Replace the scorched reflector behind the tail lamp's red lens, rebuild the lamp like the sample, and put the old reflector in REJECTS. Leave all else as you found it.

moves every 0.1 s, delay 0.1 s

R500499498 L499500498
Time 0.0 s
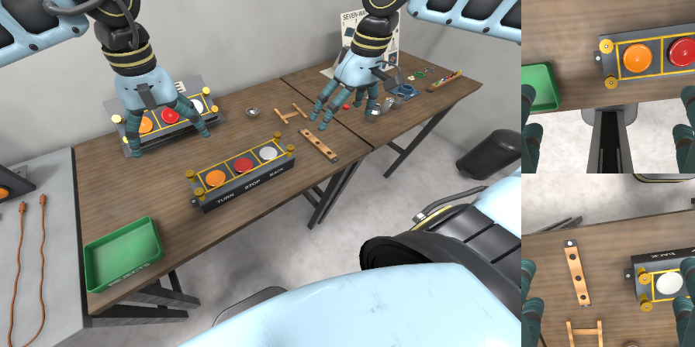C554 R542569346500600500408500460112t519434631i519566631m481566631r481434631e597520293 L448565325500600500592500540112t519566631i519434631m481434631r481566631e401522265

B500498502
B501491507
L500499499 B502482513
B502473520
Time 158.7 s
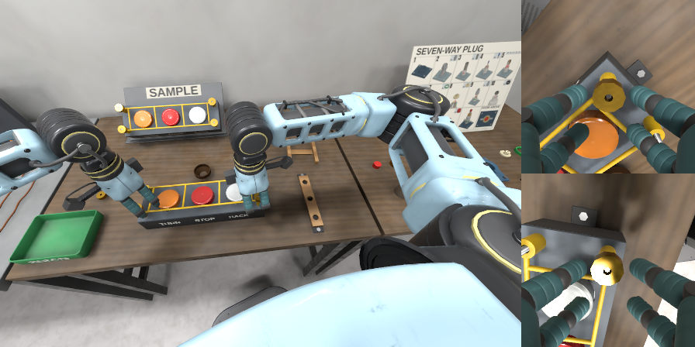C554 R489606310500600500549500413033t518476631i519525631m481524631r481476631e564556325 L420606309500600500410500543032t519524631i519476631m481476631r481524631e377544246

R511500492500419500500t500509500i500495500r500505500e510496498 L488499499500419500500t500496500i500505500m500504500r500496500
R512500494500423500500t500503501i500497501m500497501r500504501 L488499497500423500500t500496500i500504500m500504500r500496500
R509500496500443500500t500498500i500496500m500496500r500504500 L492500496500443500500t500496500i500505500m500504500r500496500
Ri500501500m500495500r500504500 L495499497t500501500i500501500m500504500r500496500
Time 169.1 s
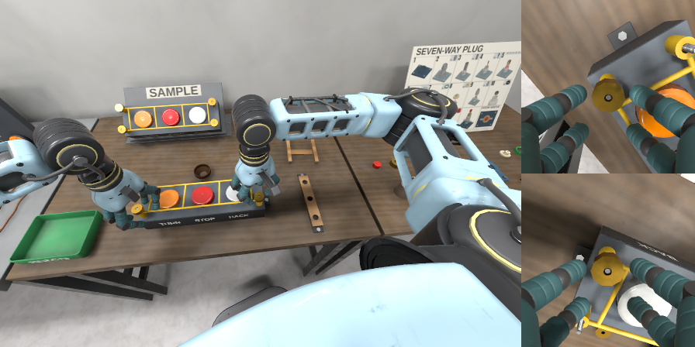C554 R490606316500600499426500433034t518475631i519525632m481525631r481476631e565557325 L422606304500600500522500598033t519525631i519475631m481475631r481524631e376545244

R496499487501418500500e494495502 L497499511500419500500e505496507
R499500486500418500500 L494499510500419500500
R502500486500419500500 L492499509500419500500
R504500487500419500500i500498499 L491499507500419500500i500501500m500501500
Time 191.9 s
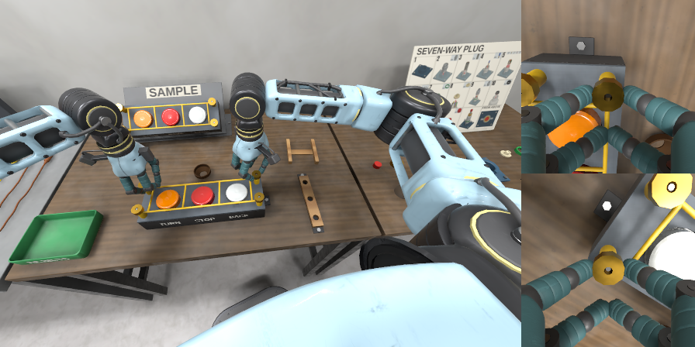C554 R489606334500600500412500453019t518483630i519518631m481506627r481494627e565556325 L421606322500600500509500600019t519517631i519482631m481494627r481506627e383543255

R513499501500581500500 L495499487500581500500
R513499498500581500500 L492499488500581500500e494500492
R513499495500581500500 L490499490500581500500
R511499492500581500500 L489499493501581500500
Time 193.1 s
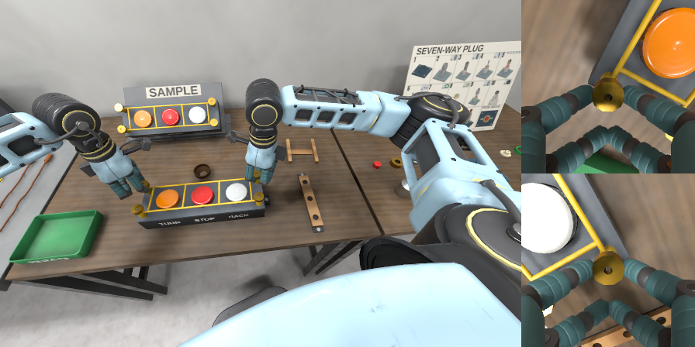C554 R495606327500600500557500582019t518483630i519518631m481506627r481494627e571558323 L412605321500600500537500407019t519518631i519482631m481494627r481506627e380545251

R502499501500484500500t500499500i500501500m500501500r500499500 L502499497500484500500t500501500i500499500m500499500r500501500
R504499507500447500500t500497500i500503500m500503500r500497500 L505499491500447500500t500503500i500497500m500497500r500503500
R504499510500428500500t500495500i500505500m500505500r500495500e504497499 L508499489500428500500t500504500i500495500m500495500r500505500
R502500511500422500500t500493500i500506500m500512502r500488502e502496500 L509500491500421500500t500506500i500493500m500488503r500512503
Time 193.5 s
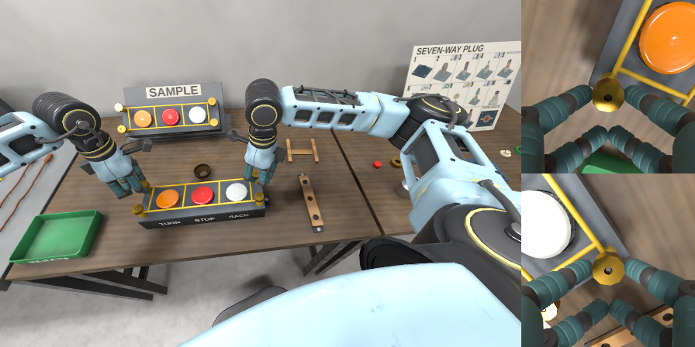C554 R495606329500600500527500596026t518479631i519521631m481509627r481491627e571559322 L413605319500600500565500424026t519521631i519479631m481491627r481509627e380545250

R500500512500420500500t500495500i500504500m500513503r500487503e499496501 L511500493500419500500t500504500i500495500m500487503r500513503
R497500511500419500500t500499500i500501500m500511503r500488503e494496503 L512500495500419500500i500498500m500489503r500511503
R494499510500418500500m500507502e494498503 L513499498500419500500m500493502r500507502
R492499508500418500500r500495501e491498504 L513499501500419500500i500501500m500495501r500504501
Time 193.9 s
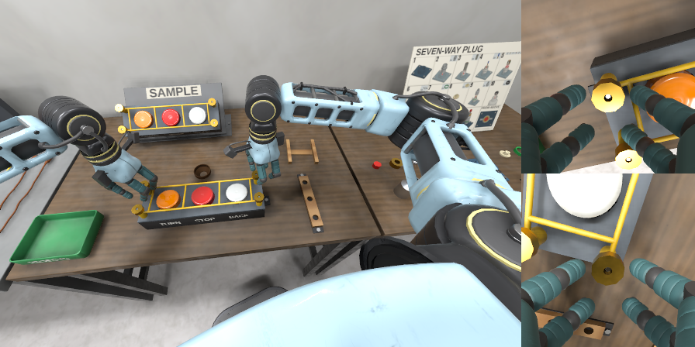C554 R495606333500600499442501582033t518475631i519525631m481522630r481478630e570557323 L416606318500600500600500503034t519525631i519474631m481479630r481521630e380544251

R490499506500418501500m500503501e489498504 L512499503500419500500r500503501
R488500504500419500500e487498505 L511500506500419500500
R488500501501419500500e488499504 L509500508500418500500
R488499498501419500500e488498504 L506500510500418500500
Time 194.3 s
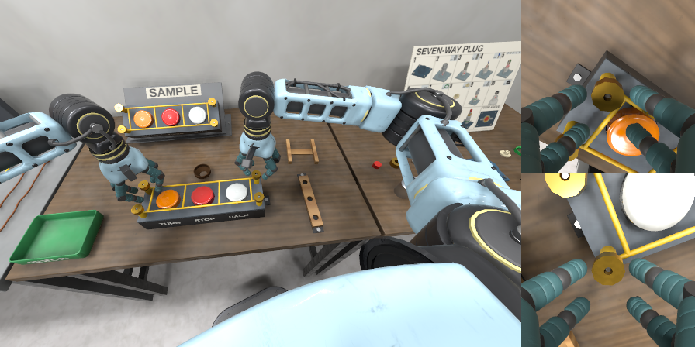C554 R491606334500600500400500506033t518476631i519524631m481524631r481476631e567557324 L420606320500600500560500580034t519525631i519475631m481476631r481524631e382544253

R488499496501419500500e488498504 L504499511500418500500
R489499493500419500500e489498503 L501499511500419500500e508498509
R491499490500418500500e491499503 L499499511500419500500e507497509
R493499488500418500500e494499502 L495499510500419500500e507495509
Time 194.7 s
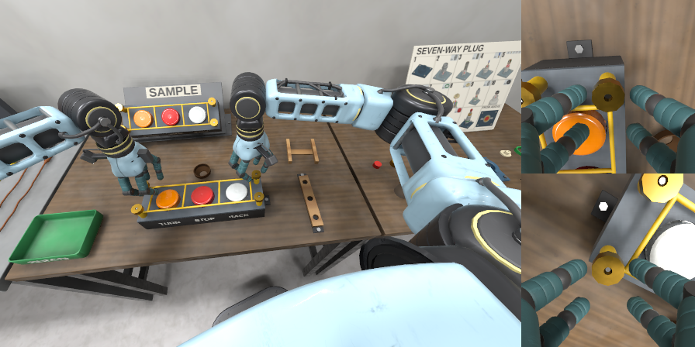C554 R488606333500600500433500426033t518476631i519524631m481524631r481476631e563556325 L420606323500600500474500597034t519525631i519475631m481476631r481524631e384543256

R496500487500418500500e496500501 L493499509500419500500
R499500487500419500500e497498501 L491499507500419500500
R501500486500419500500m500499500e501498500 L489500505500419500500i500501500r500499500
R504499487500419500500t500503499i500494498m500494498r500505499 L488499503500418500500t500496499i500507498m500505499r500493498
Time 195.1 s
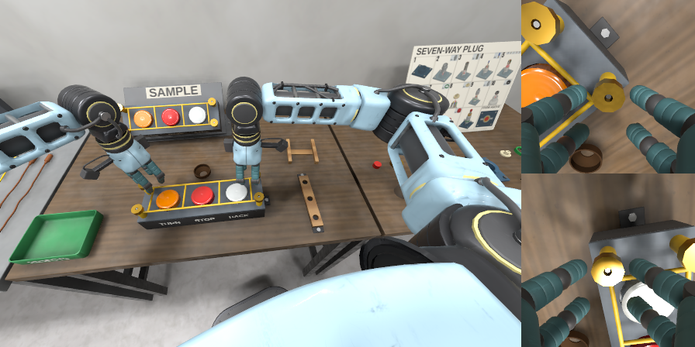C554 R487606329500600500517500401033t518476631i519524631m481524631r481476631e563555326 L418605326500600500408500540033t519525631i519475631m481476631r481524631e385541257

R506499488500419500500t500504500i500495500m500495500r500504500 L488499500500418500500t500495500i500505500m500504501r500495500
R509499490500419500500t500509500m500496500r500509500 L488500497500419500500t500493500i500505500m500509500r500495500
R510499492500423500500t500503501i500497501m500497501r500503501 L489500495500423500500t500496501i500504501m500504501r500496501
R508499494500444500500t500498501i500496501m500496501r500503501 L492499495500444500500t500501500i500499500m500505500r500496500
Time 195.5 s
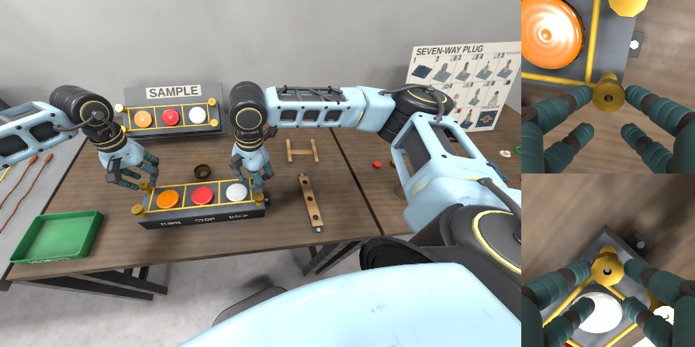C554 R489606326500600500587500451023t518481631i519520631m481519631r481482631e565556325 L414606326500600500411500454023t519519631i519480631m481482631r481518631e384541256

R505500496500468500500i500495500m500496500r500503500 L496499496500468500500t500497499i500504499m500503499r500496499
R502500498500486500500t500504499i500497499m500497499r500503499 Lt500492497i500512496m500510496r500490496
Rt500510497i500489496m500491496r500510496 L500500499500495500500t500487496i500519493m500516493r500484493
Rt500514495i500483492m500484493r500516493 Lt500488495i500519492m500515493r500485493
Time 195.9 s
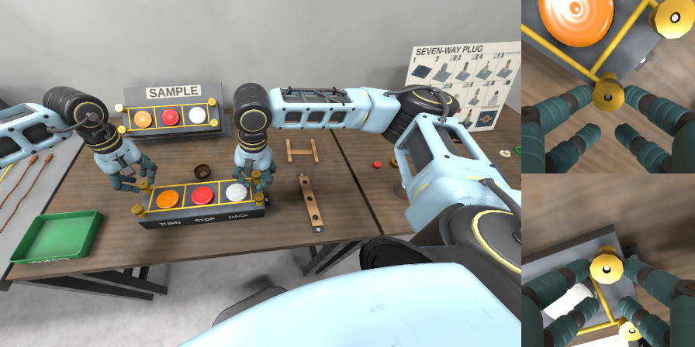C554 R490606325500600500597500477021t518481631i519518631m481514630r481486630e566556325 L413606326500600500427500431020t518518631i519482631m481491628r481509628e383541255

Rt500513495i500480491m500485493r500516493 L500499499t500486495i500520492m500511495r500489495
Rt500513495i500479491m500489495 Li500520492
Rt500513496
Ri500480492r500507497
R499499500500513500500 L502499500500514500500
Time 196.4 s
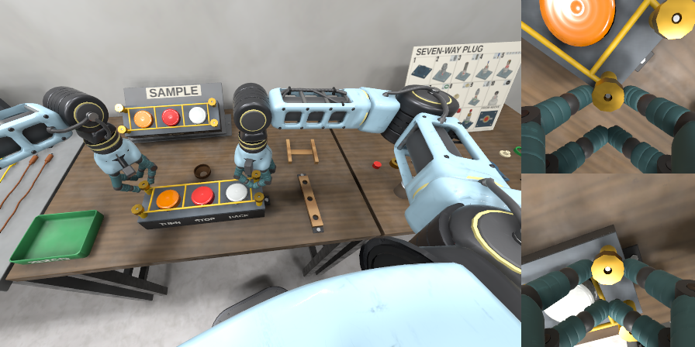C554 R490606325500600500597500478019t518482631i519518631m481506627r481494627e566556325 L413606326500600500428500431019t518517630i519482631m481494627r481506627e384541255

R495499502500537500500e495498502 L506499502500537500500
R492499504500560500500e491497503 L509499503500559500500
R491499506500573500500 L512499503500573500500
R493499509500579500500 L513499501500579500500
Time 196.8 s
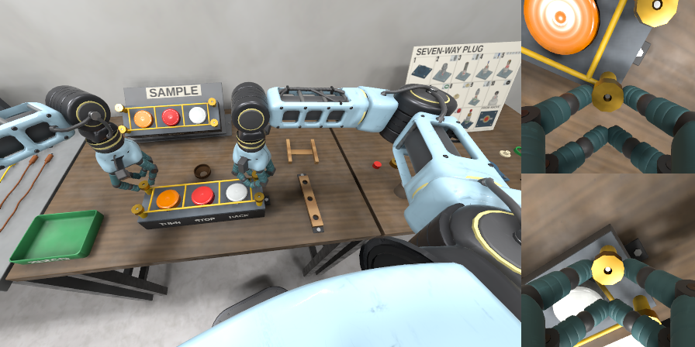C554 R489606326500600500586500449019t518482631i519518631m481506627r481494627e565555325 L414606326500600500410500456019t519517630i519482631m481494627r481506627e384541256

R495499510500580500500 L514499498500581500500
R498499511501581500500 L513499495500581500500
R500499512501581500500 L512499492501581500500e500500500
R503499511500582500500e500500500 L510499490501581500500
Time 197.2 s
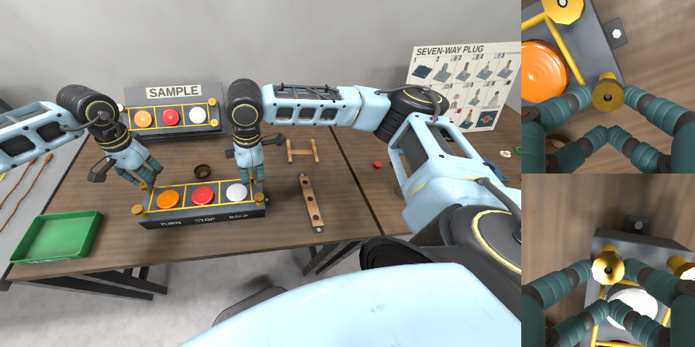C554 R486606330500600500505500400019t518483631i519518631m481506627r481494627e563556325 L419606326500600500414500551019t519517630i519482631m481494627r481506627e385543257

R506499510500581500500 L508499488501581500500
R509499509500581500500 L505499487500581500500
R510499507500581500500 L502499486500581500500
R512500504500582500500 L499499486500582500500
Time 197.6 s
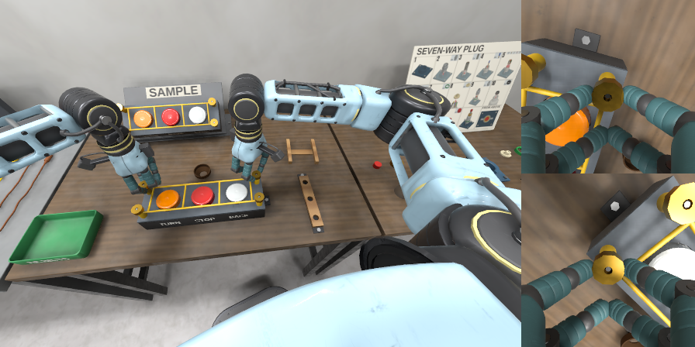C554 R488606333500600500425500434019t518483631i519518631m481506627r481494627e564556325 L421606323500600500486500599019t519517630i519482631m481494627r481506627e384543255

R513499502500582500500e509500497 L497499486500582500500
R513499499500581500500 L494499487500581500500
R513499496500581500500 L491499489501581500500
R512499493500581500500 L489499492501581500500
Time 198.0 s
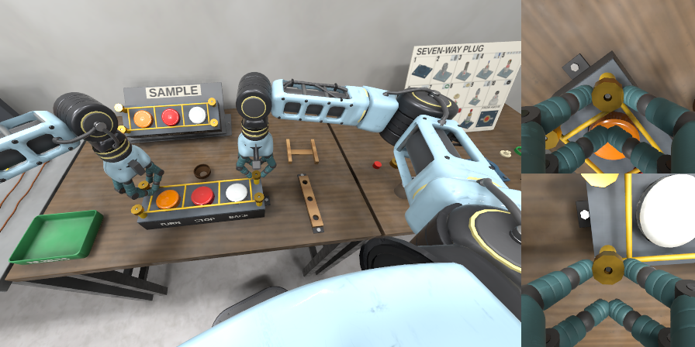C554 R492606334500600500402500518019t518483631i519518631m481506627r481494627e568557323 L419606319500600500569500572019t519517630i519482631m481494627r481506627e381544252

R510499491499582500500 L488499494500581500500e496500494
R508499489499582500500e508502497 L487499497500582500500
R506500488500581500500e505500498 L487499500500582500500
R503499487500581500500 L488499503501582500500
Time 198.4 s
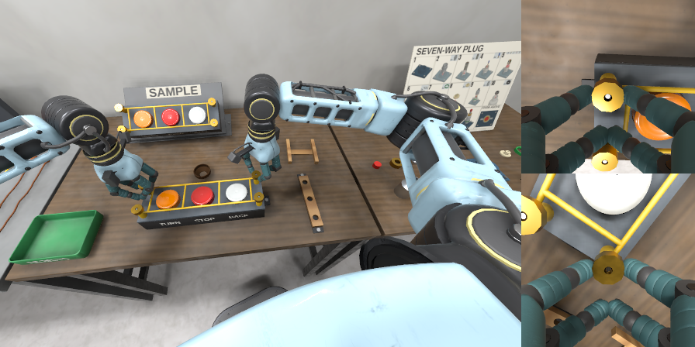C554 R495606332500600500443500582019t518483631i519518631m481506627r481494627e570558323 L416606318500600500600500502019t519517630i519482631m481494627r481506627e380544250

R501499486500581500500 L489500505501581500500
R498499486500582500500 L491500508500581500500
R495500487500582500500 L493499510500581500500
R496499492500555500500t500506498i500490496m500496498r500504498 L496499507500555500500t500494498i500511496m500504498r500496498
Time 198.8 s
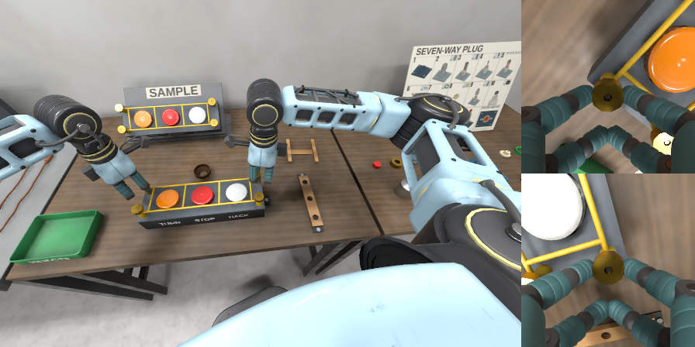C554 R495606328500600500539500592019t518483631i519518631m481506627r481494627e571559323 L412606320500600500555500417019t519517630i519482631m481494627r481506627e380545251

R500499498500507500500t500501500i500501500m500499500r500499500e499497501 L499499500500507500500t500499500i500499500m500499500r500499500
R503499505500462500500t500498500i500502500m500502500r500498500 L503499493500463500500t500502500i500498500m500498500r500502500e499496498
R505499509500435500500t500496500i500504500m500504500r500496500 L506499490500435500500t500504500i500496500m500496500r500504500
R503500511500424500500t500493500i500506500m500511502r500489502 L509499490500424500500t500506500i500494500m500490502r500511502
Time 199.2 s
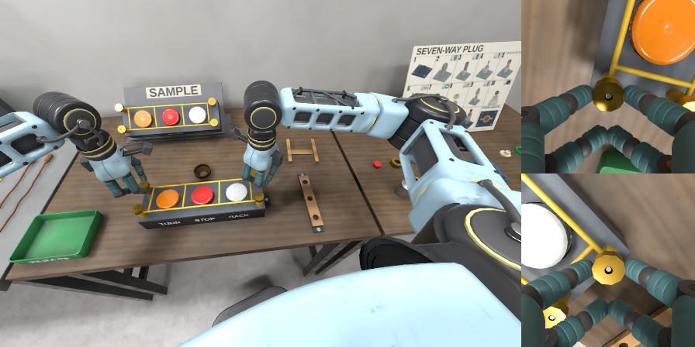C554 R495606327500600500554500584023t518481631i519520631m481507627r481493627e571558323 L412606320500600500540500408023t519519631i519480631m481492627r481507627e380545251

R501500512500421500500t500493500m500513503r500487503 L511500492500420500500t500506500i500494500m500488503r500513503
R498500512500419500500t500497500i500502500m500512503r500488503 L512500494500419500500t500502500i500497500m500488503r500512503
R496499511500419500500m500508502r500492502e493496503 L513500496500419500500m500491502r500509502
R493499509500419500500m500505501r500495501 L513500499500419500500i500501500
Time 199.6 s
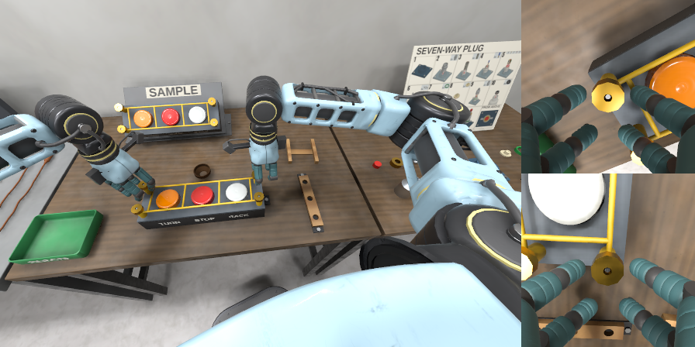C554 R495606332500600500462500592035t518474631i519525631m481520630r481480630e570557323 L415606318500600500598500481034t519525631i519475631m481480630r481520630e380544250

R491499507500419500500m500503501r500497501 L512499502500419500500
R489499505500418500500 L511499505500418500500r500502501e507496510
R488500502500418500500 L510499507500418500500e508495511
R488500499500418500500m500501500r500499500 L508499509500418500500
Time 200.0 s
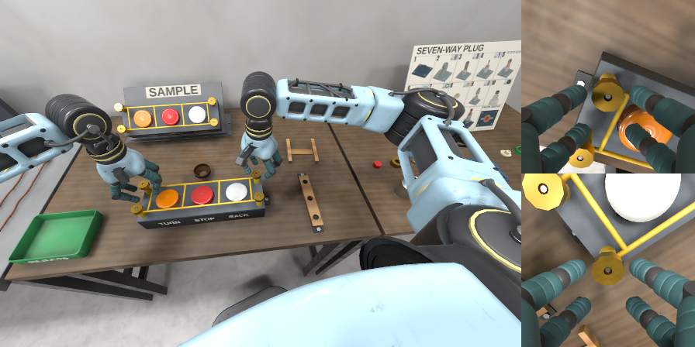C554 R492606334500600500404500528034t518475631i519525631m481524631r481476631e567557324 L419606319500600500576500565033t519524631i519475631m481477631r481524631e381543253

R488500496501419500500 L506500510500419500500
R489499494501419501500 L502499511500419500500
R490499492500419500500e491497503 L500499512500419500500
R492499490500419500500e491495503 L497499511500419500500
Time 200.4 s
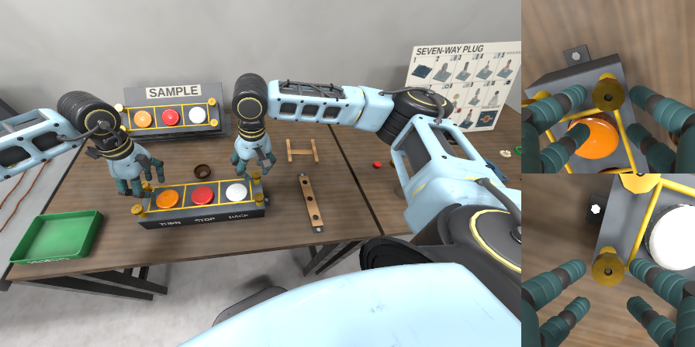C554 R488606334500600500418500442034t518475631i519525631m481524631r481476631e564557325 L421606322500600500497500600033t519524631i519475631m481476631r481524631e384543256

R494499488500419500500 L494500510500419500500e506497507
R497500486500419500500 L492500508500419500500
R499499486500419500500 L490499507500418500500
R503500486500418500500t500502499i500496499m500497499r500503499 L489500504500418500500t500498500i500503499m500502500r500496499
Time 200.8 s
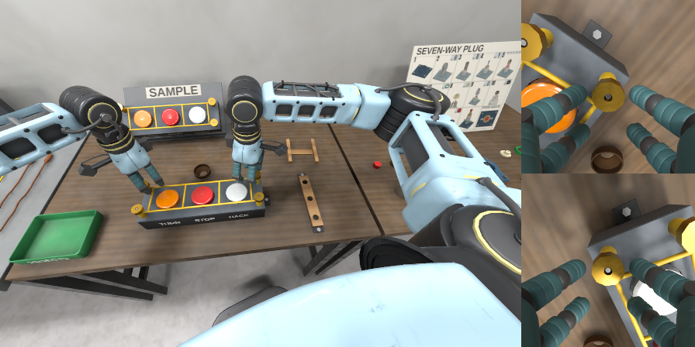C554 R486606330500600500494500400034t518475631i519525631m481524631r481476631e563555326 L419606326500600500420500560033t519524631i519475631m481476631r481524631e385542257

R505499487500418500500t500506499i500490498m500491498r500509498 L488499501500419500500t500494498i500510497m500508498r500490497
R508499489500419500500t500510500i500495500m500490500r500506500 L487499498500419500500t500495500i500505500m500505501r500494500
R510499491500419500500t500506501i500496501m500497501r500503501 L488499495500419500500i500503501m500503501r500496501
R509500493500432500500t500498500i500502500m500498501r500502501 L490499495500432500500t500502501i500497501m500502501r500498501
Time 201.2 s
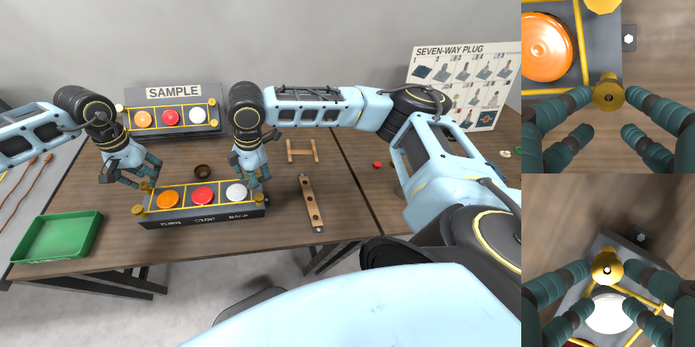C554 R488606326500600500575500434023t518480631i519520631m481517630r481482630e565556325 L415606327500600500403500474024t519520630i519480630m481481630r481518630e384542256

R507500495500456500500i500501500m500498501r500503501 L494500496500456500500t500501500i500499500r500499500e499496498
Rt500505499i500494499m500496499r500504499 Lt500495499i500508498m500508498r500493498
Rt500512497i500486496m500489496r500510496 Lt500489497i500516495m500514495r500486495
Rt500516495i500480492m500483492r500516492 Lt500486495i500520492m500518492r500482492
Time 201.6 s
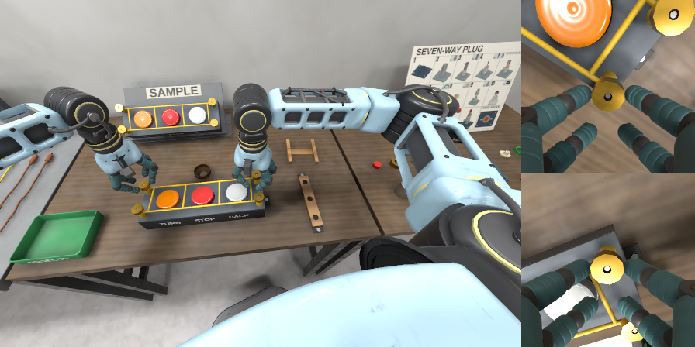C554 R490606325500600500597500476022t518480631i519519631m481515631r481485631e566556325 L413606326500600500427500432022t519519631i519481631m481486630r481514630e384541255

Ri500481492m500485493 L500499498500499500500m500513494
Rr500509496 Lt500487496i500520493m500509496r500491496
Ri500481492m500494497
Li500520492
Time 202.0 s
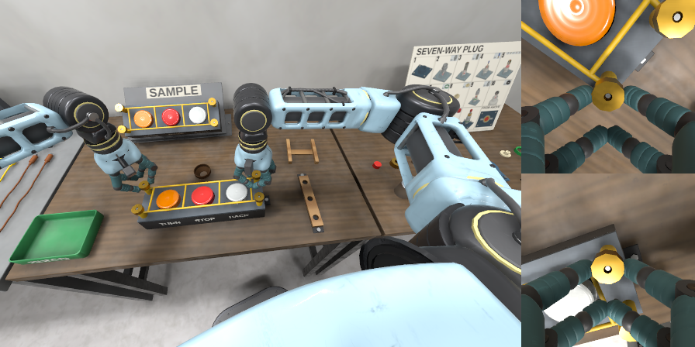C554 R490606325500600500597500477020t518482631i519518631m481505627r481493627e566556324 L413606326500600500428500431020t519518630i519482631m481494627r481506627e384540255

L501499499
R500499500500504500500 L501499499500504500500
R497499501500525500500e497498501 L504499501500525500500
R494499503500549500500 L508499503500549500500
R492499505500567500500 L511500503500568500500
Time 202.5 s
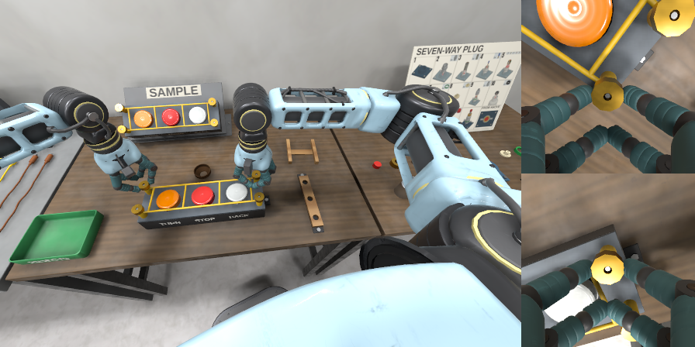C554 R489607325500600500593500464019t518482631i519518631m481505627r481493627e565556325 L413606326500600500419500441019t519517631i519482631m481494627r481506627e384541256

R492500507500576500500 L513499502500576500500
R494499510500580500500e492502502 L513499499500580500500
R496499511501581500500e495500502 L513499496501581500500
R499499511501581500500e496500501 L513499493501581500500
